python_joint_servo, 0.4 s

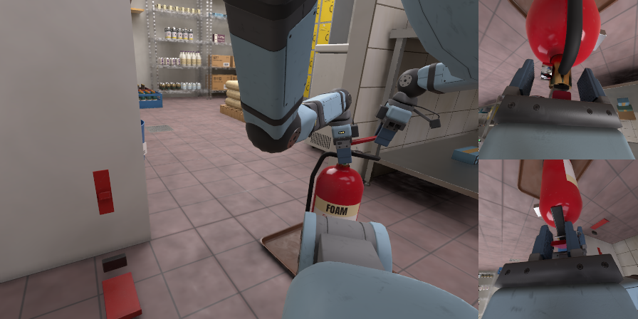R joints 71 -3 -93 43 89 -65 -48, 716 71 509, -1 26 -97, -100 -4 0, 24. L joints 38 6 -23 60 33 -89 -71, 708 167 446, 1 -27 -96, 100 4 0, 76. Torso joints 9. Camera -163 219 719, 88 31 -35, 34 -94 4
right.servo_j([1.232, -0.045, -1.616, 0.755, 1.553, -1.126, -0.839])
right.gripper.move(0.024)
left.servo_j([0.657, 0.106, -0.402, 1.050, 0.581, -1.547, -1.237])
left.gripper.move(0.076)
torso.move(0.009)

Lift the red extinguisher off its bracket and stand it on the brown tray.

right.servo_j([1.236, -0.041, -1.615, 0.763, 1.553, -1.129, -0.836])
right.gripper.move(0.058)
left.servo_j([0.653, 0.107, -0.403, 1.052, 0.581, -1.548, -1.237])
